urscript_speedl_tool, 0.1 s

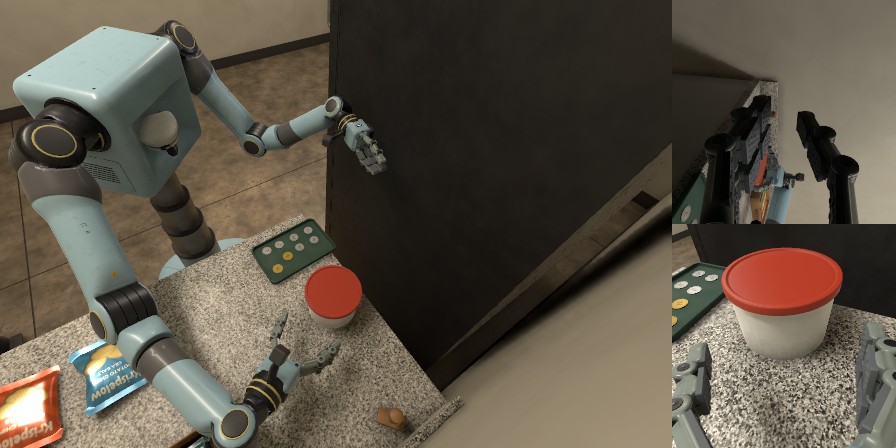R -24 667 236, 47 29 83, 87 0 -49, 104. L 141 568 644, 50 15 -86, 7 -99 -13, 23. Camera 1633, 3 79 61, 100 -4 0

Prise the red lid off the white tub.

speedl(in_tool([-0.019, -0.001, 0.080, 0.00, 0.00, 0.00]), a=5) # right
rq_move(0) # right
speedl(in_tool([0.000, 0.000, 0.000, 0.00, 0.00, 0.00]), a=5) # left
rq_move(200) # left
